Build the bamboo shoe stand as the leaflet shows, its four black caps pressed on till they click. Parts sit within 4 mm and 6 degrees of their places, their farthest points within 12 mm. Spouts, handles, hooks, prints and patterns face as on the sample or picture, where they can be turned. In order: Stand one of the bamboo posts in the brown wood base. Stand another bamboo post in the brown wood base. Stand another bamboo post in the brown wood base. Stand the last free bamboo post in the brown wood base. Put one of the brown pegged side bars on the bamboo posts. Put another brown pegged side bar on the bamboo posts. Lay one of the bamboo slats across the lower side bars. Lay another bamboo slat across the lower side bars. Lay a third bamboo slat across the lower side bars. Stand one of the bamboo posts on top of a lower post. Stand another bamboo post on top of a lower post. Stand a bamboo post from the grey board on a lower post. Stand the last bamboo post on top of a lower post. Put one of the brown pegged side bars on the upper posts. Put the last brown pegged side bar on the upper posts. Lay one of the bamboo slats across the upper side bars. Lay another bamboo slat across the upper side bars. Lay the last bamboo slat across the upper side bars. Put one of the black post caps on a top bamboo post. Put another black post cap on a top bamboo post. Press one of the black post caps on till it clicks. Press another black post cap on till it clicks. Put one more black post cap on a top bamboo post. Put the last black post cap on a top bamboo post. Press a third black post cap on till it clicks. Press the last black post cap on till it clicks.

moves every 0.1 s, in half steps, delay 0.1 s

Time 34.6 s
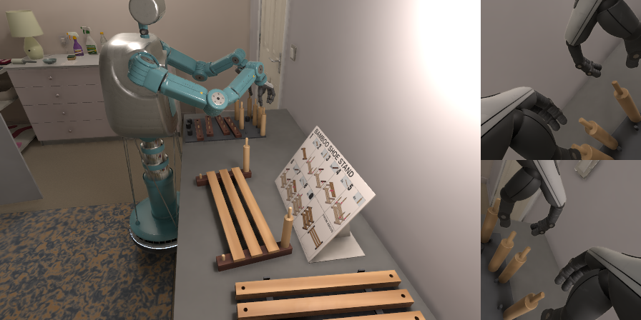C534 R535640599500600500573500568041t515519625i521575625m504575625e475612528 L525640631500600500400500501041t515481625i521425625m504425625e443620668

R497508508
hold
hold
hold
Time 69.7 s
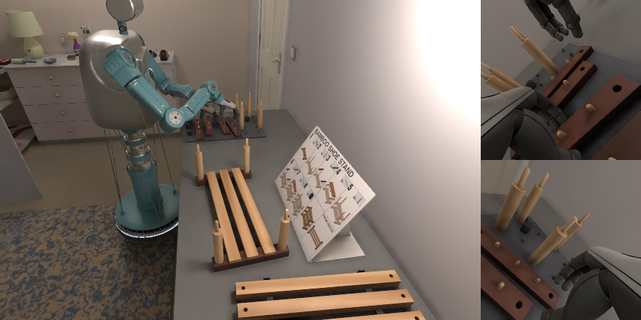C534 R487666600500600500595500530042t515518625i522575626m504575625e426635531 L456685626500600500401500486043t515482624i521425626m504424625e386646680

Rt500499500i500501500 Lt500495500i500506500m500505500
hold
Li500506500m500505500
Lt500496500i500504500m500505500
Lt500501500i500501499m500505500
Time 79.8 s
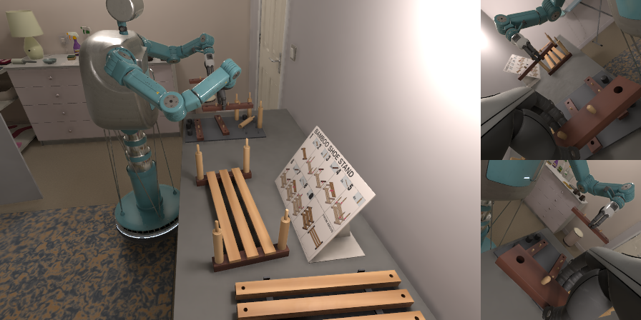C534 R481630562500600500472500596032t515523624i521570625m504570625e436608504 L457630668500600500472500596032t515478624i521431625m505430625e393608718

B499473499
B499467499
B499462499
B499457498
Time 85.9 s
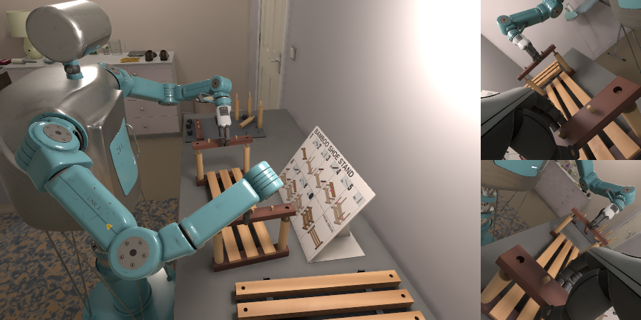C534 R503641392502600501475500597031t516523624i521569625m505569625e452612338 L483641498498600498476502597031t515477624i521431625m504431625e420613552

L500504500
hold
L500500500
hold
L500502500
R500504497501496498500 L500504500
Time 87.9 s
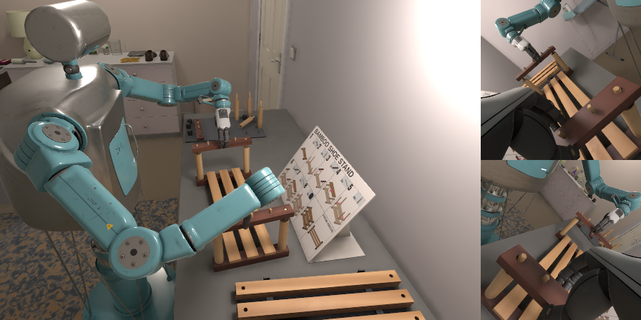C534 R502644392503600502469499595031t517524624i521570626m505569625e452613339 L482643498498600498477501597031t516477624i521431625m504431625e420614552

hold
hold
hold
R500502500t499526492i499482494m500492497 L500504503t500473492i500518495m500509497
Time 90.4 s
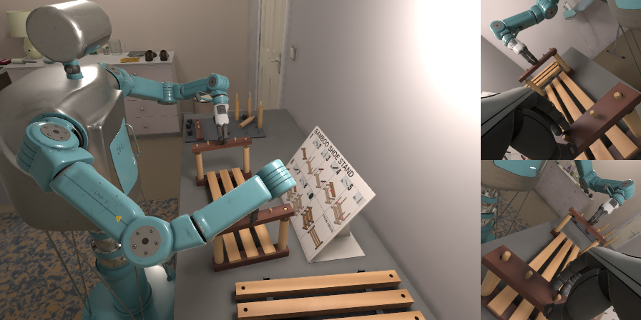C534 R508640392499600499473501596021t515528625i521561625m504566625e456610343 L481639498500600500476500597020t515472624i521439626m504435625e419612554

Rt500505500i500495500m500495500 Lt500495500i500506500m500505500
Rt500505500i500495500m500495500 Lt500495500i500506500m500505500
Rt500505500i500495500m500495500 Lt500495500i500505500m500505500
Rt500505500i500495500m500495500 Lt500495500i500506500m500505500
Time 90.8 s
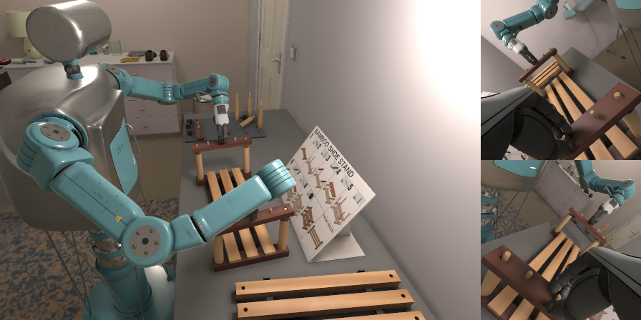C534 R508640392499600499473501596009t516533625i521556625m504560625e456610343 L481639498500600500476500597008t516466625i521445626m504442625e419612554

Rt500505500i500495500m500495500 Lt500495500i500505500m500505500
Rt500505500i500496500m500495500 Lt500495500m500505500
Rt500505500m500501500 Lt499495500m500505500
Rt499505500 Lt500498499i500505498m500500499
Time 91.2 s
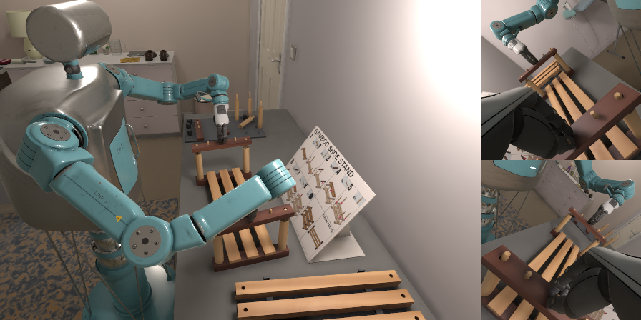C534 R508640392499600499473501596001t516538625i521552626m504556626e456610343 L481639498500600500476500597001t516463625i521448626m504446626e419612554

Rt500503499i499497499m500498499 Lt500494497i499507497m500501498
Rt500506497i499495498m500495499 Lt501491496i499507497m500502498
Rt500504498i499496498m500495499 Li499504499
Rt500505498i500496499m500496499 Lt500495499
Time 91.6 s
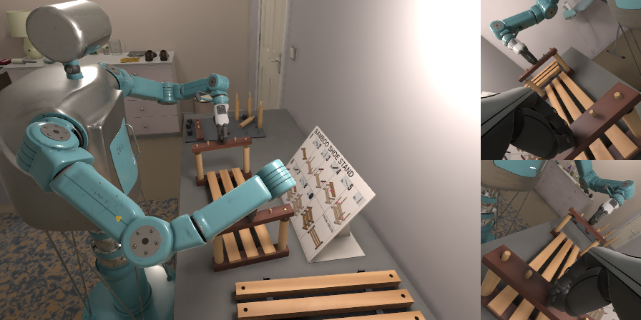C534 R508640392499600499473501596000t515540624i521549625m504556626e456610343 L481639498500600500476500597000t515461624i521453624m504445625e419612554

Rt500507498m501496498 Lt500494498i500504499
Ri500496499m501495498 Lt501493498
Rt501508497 Li500505498
R500502500i499496498
R502506501 L502506501m500504499
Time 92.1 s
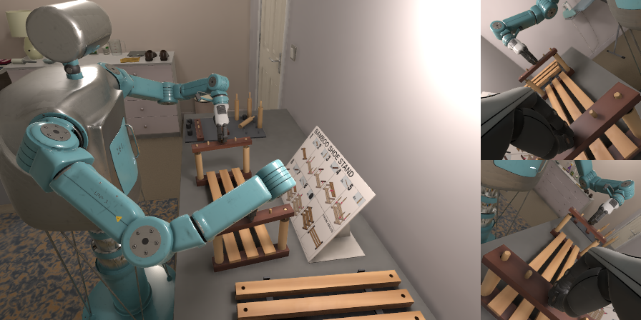C534 R508640392499600499473501596000t515540624i521548625m504556626e456610343 L481639498500600500476500597000t514461624i521453625m504445625e419612554

R502512501 L503512502t501492498
R503516502t501509497i500496498 L503516502
R505518504t501511497i500495498m500495498 L504516501
R505518504t501512496m500494498 L506516502t501492497i499505498
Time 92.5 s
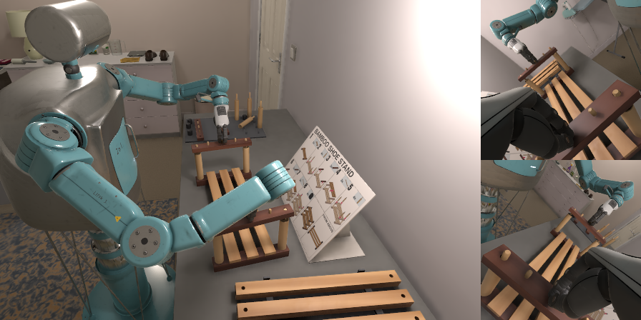C534 R508641392500600499473500596000t515540624i521547624m504555625e456610343 L481640498500600500476500597000t515460624i521453625m504447625e419613554

R506520502i499495498m500495499 L508518503t501491497
R504520501 L506514502t502493497
R502520501 L504512501t501494498
R502522501 L504516501t502493498
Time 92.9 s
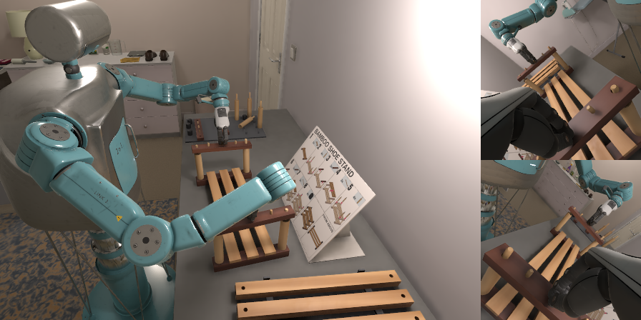C534 R508642393500600500473500596000t515541624i521547624m504554625e456611344 L482642499500600499476500597000t515458623i521453625m504448625e419614553

R503522500 L504518501t502492498i499506498m501502499
R503524500 L504520501t502492497
L506522502t502491497i499507497m500503498
R503526500
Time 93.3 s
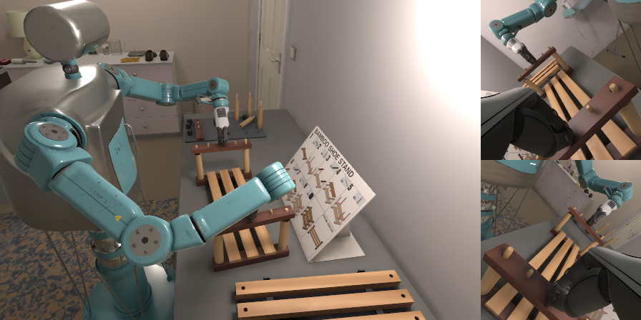C534 R508642393501600500473500596000t515540624i521547624m504554625e456611344 L482643499500600499476501597000t514457623i522453625m504448625e419614553

Lm500503499
hold
L507520500
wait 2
L508520503
R503526500 L509522504
L511522508
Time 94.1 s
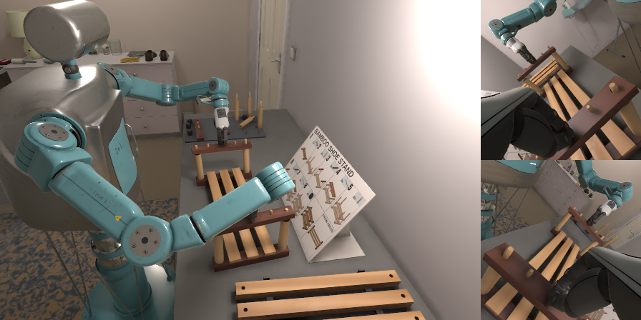C534 R508642393501600500473500596000t515540624i521546624m504554625e456611344 L482643499500600500476501597000t514457623i522453625m504450624e419614553

L513522509
R503526500 L515522511
L515520511
R503526500 Li499503498
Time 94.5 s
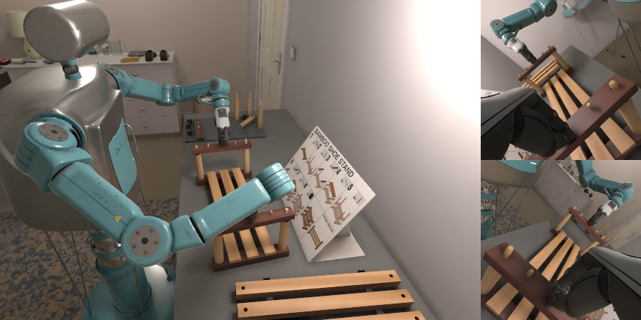C534 R508643393501600500473500596000t515540624i521547624m504554625e456611344 L482643500500600499476501597000t514455622i522455624m504450624e419614553

L509520504t503494498i499502498
hold
L506520502
hold
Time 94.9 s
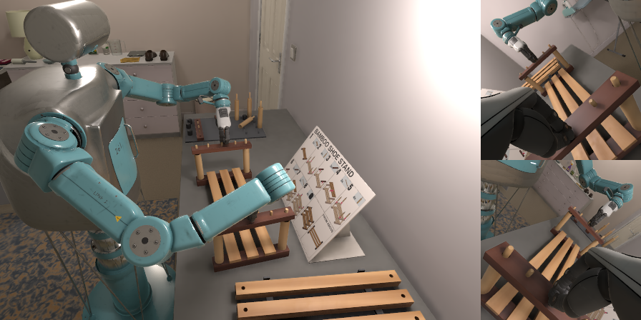C534 R508643393501600500473500596000t515540624i521547624m504554625e456611344 L484644501501600499476501597000t512455622i521455624m504450624e419614553

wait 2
R502526501 L502520501
L500522503
L499524504
L500524507
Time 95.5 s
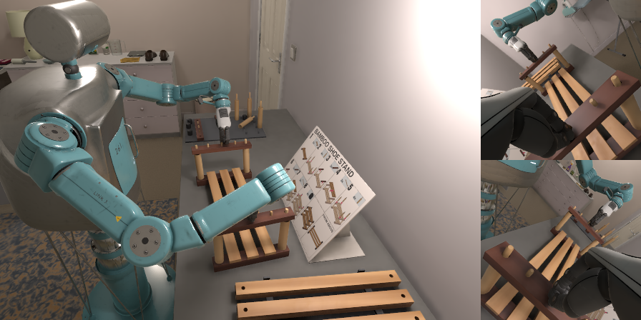C534 R508643393501600500473500596000t515540624i521547624m504554625e456611344 L484644501501600499476501597000t512455622i521455624m504449624e419614553

L497524508
R503526500 L497524508
hold
hold
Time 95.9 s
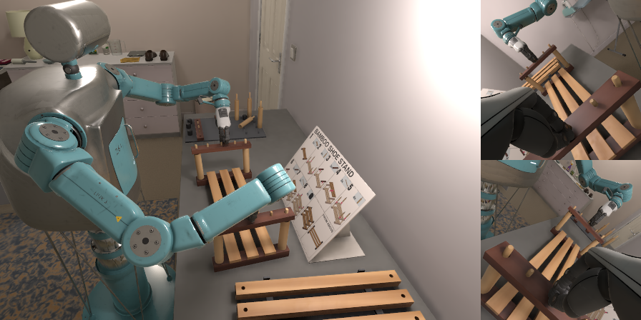C534 R509643393500600500473500596000t515541624i521547624m504554625e456611344 L483644502501600499476501597000t512455622i521455624m504449624e418614554

R502526501 L499524504
L499526504
hold
R502522501
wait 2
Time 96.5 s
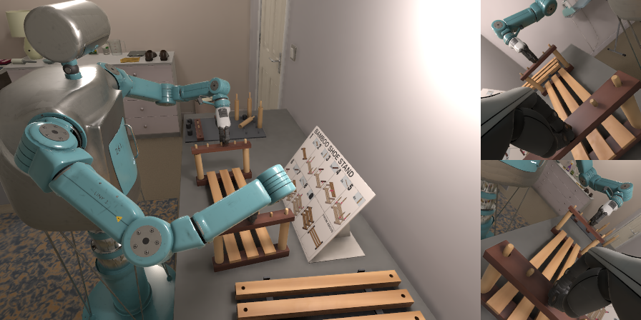C534 R509644393500600500473500596000t515541624i521547624m504554625e456611344 L483644502502600499476501597000t512455622i521455624m504449624e418614554

R502524501 L498526506
L498528506
R502526501
L497530508
hold
L495530506
hold
L495530506
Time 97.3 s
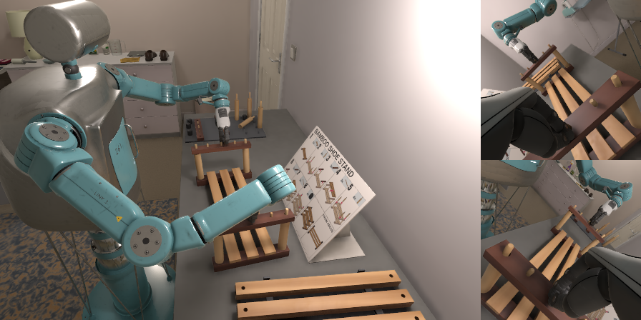C534 R509644393500600500473500596000t516541624i521547624m504554625e456611344 L483644502502600499476502597000t512455622i521455624m504449624e417614554

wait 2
L495530506
L495532506
L494534508
hold
L493534507504500505500
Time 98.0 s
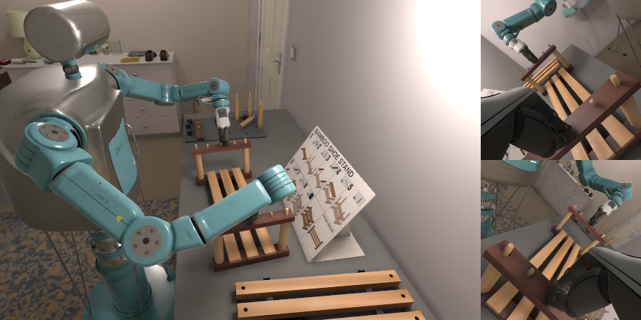C534 R509644393500600500473500596000t516541624i521547624m504554625e456611344 L483644502502600499476502597000t512455622i521455624m504449624e417614554

R500526500 L493534507
L493536507
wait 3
L494524505
L495514504
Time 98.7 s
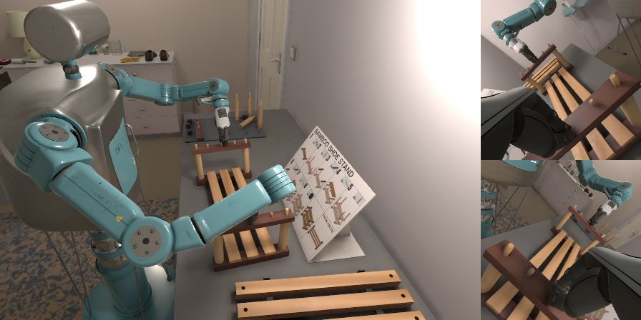C534 R509644393500600500473500596000t516541624i521547624m504554625e456611344 L483644502503600499476502597000t512455622i521455624m504449624e416614555

L499500502
L502490501
L503490500
hold
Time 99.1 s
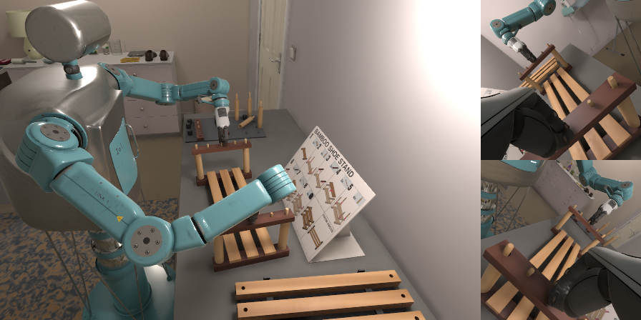C534 R509644393500600500473501596000t516541624i521547624m504554625e456611344 L482644503500600500476500597000t512455622i521455624m504448625e417613554

hold
L503500500
hold
L503502500t504500501i500498501m500501500
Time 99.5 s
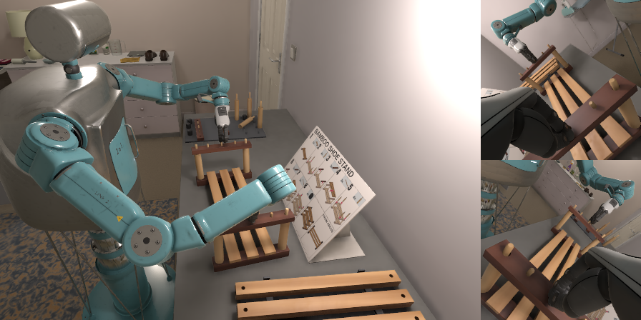C534 R509644393500600500473500596000t516541624i521547624m504554625e456611344 L482642503500600500476500597000t512455622i521455624m504448625e418613554

L504504501t503502501i500497501m499500500
L506504499i501497501m499500500
Lt502501500i501498501m500501500
Lt502501500
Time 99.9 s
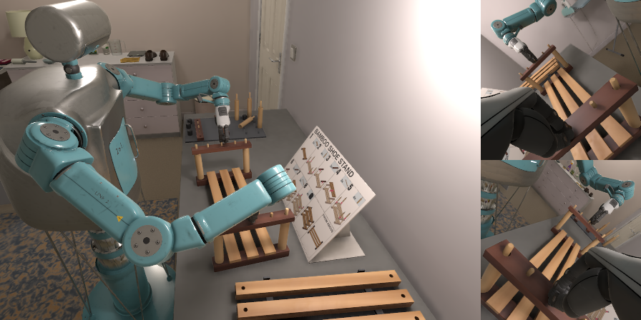C534 R509644393500600500473500596000t516541624i521547624m504554625e456611344 L483643503500600500476500597000t512456623i522454624m503448625e418613554

Li501497501
hold
L503504500498500499500t501503501i501497501m500499500
L502502501498500496500t501511501i501490502m500492500
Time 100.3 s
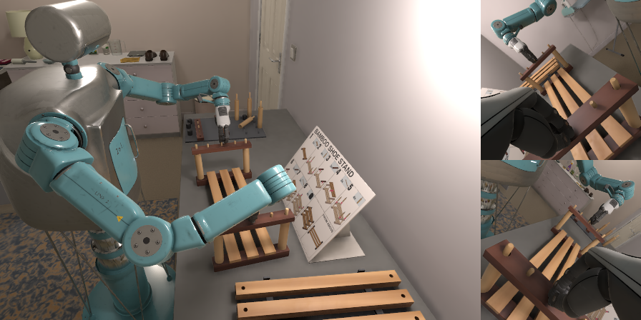C534 R509644393500600500473500596000t516541624i521547624m504554625e456611344 L483643503500600500476500597000t512456622i523451625m504448626e418613554

L502502501498500496500t501518501i500481501m500486500
Lt501518501i500480501m500484500
Li499481499
Li499484499
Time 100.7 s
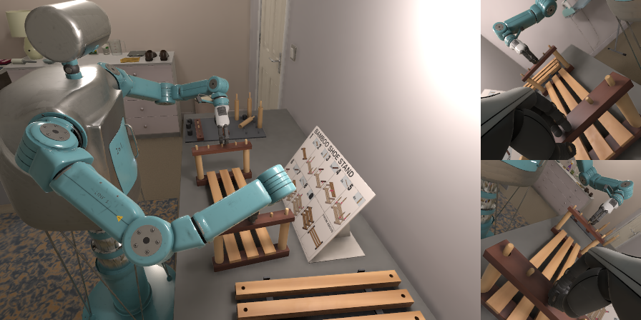C534 R509644393500600499473501596000t516541624i521547624m504554625e456611344 L482643503503600499476502597022t513473624i522439625m504434625e416613555

Lt501502500i499484500
Lt501500500i498484501
Li498484502
Lt501499501m501500500
L497504488i498484503
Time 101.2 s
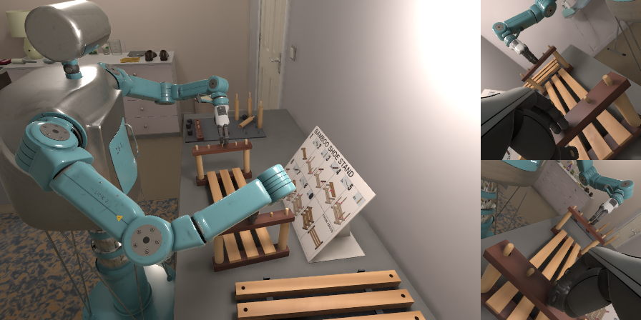C534 R509644393500600499473501596000t516541624i521547624m504554625e456611344 L482643504502600499476502597029t514476624i521435623m504431625e416613555

L482504480i499483503
L466506473500502503500i499482503
L457506467501504506500i501481503
L454506464
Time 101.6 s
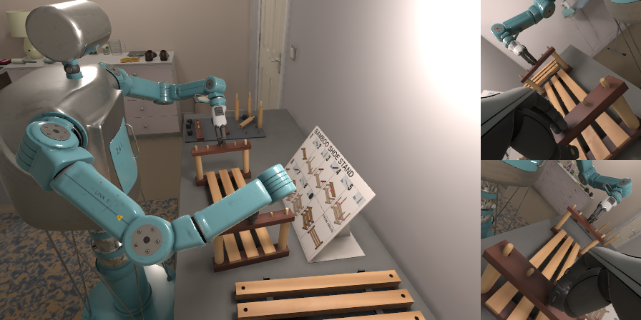C534 R509644393500600499473501596000t516541624i521547624m504554625e456611344 L479643502503600499476501597028t515476625i519434623m504431625e414613556

L455508467499506504500i502480503
L464508474
Li501495500m501495501
R500526500 L494506491i501511500m501491503
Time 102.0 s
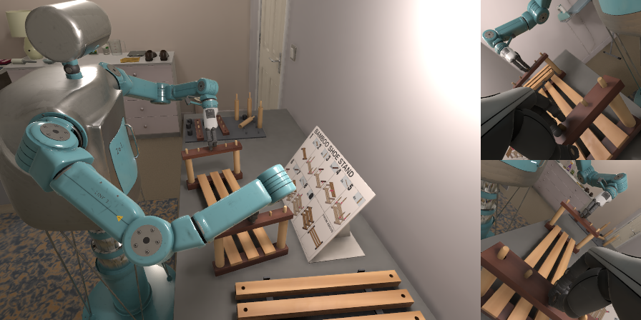C534 R509644393500600499473501596000t515541624i521547624m504554625e456611344 L470643497501600500478501597034t515476625i521415627m504438623e410614558

L497506493500502503500i500514499m501489503
Li500513499m501488504
Lt500494500i500496499m500499503
Li500494499m500500502
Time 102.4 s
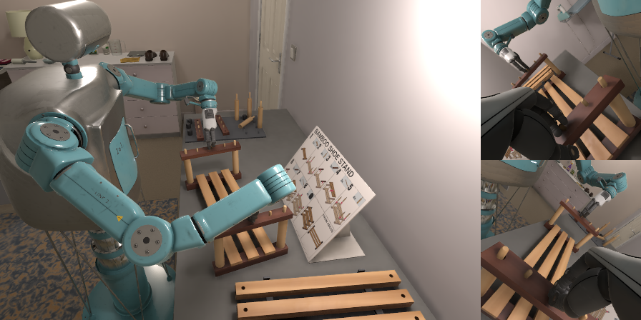C534 R509644393500600499473501596000t515541624i521546624m504554625e456611344 L470643497501600500477501597029t515476625i521427626m504437623e410614558

Lt500494499m500501502
Lt500494500i500498500m500502502
L498506496t500495500m500502502
Lt500496500m500502501
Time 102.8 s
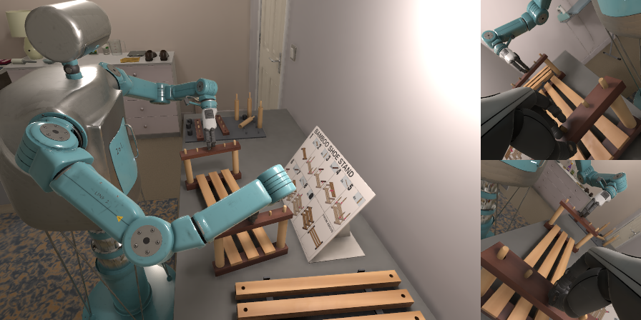C534 R509644393500600499473501596000t515542624i521547624m504554625e456611344 L470643496501600499478501597023t515469624i521421625m504441624e410614558

Lt500495500m500504501
Lt500495500m501504501
Lm501504501
Lt500495500m501504500
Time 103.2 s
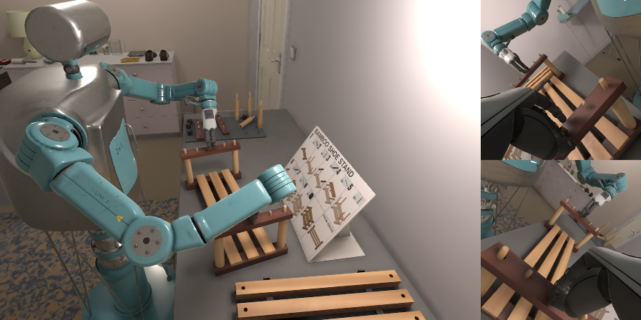C534 R509644393500600499473501596000t515542624i521547624m504554625e456611344 L470643496501600499478501598015t515463625i521421626m504446625e410614558

Lt500495500m500503500
Lt500497499i500503500
Lt500493497i500507499m500502499
Lt501490496i500509499m500503498
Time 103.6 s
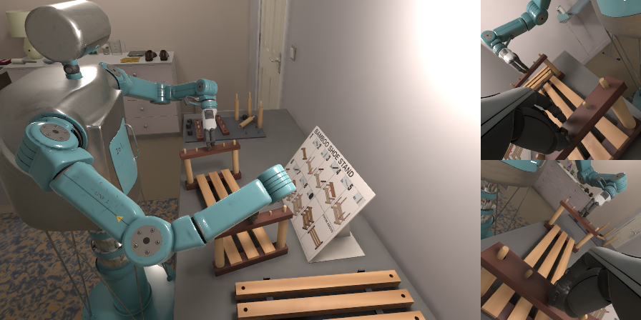C534 R509644393500600499473501596000t515542624i521546624m504554625e456611344 L470643496501600500478501598008t515458625i521421626m504450625e410614558

Lt501490496i499508499m500504498
hold
Lt499502501i500498500m501500500
Lt499503502i500497501
